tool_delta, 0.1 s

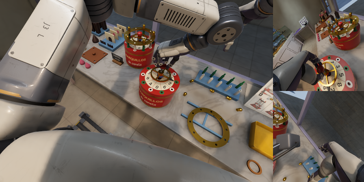R 341 240 397, 0 100 0, 26 0 97, 96, tips 15 -12 123, 21 106 124, 4 106 125, -13 107 122, -28 104 102. L 115 323 344, -5 100 3, 92 6 -39, 22, tips 15 -27 124, 24 -65 125, 6 -64 125, -10 -42 56, -22 -41 51. Camera 551, 0 84 55, 100 0 0

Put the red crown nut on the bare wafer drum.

R500500500 L499500505500499498485t502482494i499509497m500509497r500500500l500500500
